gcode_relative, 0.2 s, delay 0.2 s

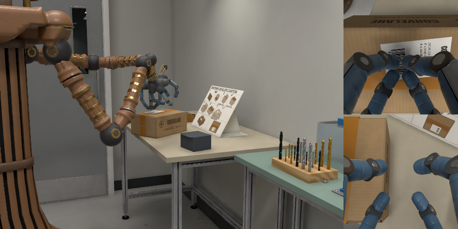R 711 -243 227, 69 15 -71, -34 -80 -50, 59, tips 0 -39 179, 39 0 179, 0 39 179, -40 0 179. L 723 -47 159, 1 0 -100, 54 84 0, 14, tips 0 17 179, 17 0 179, 0 -16 179, -17 0 179. Base. Camera -519 -1879 467, 60 78 -16, 79 -61 0

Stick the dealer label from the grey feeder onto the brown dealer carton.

T2 G91 G1 X-3.2 Y-0.9 Z-11.0 A0.0 B0.0 C0.0 S13.6
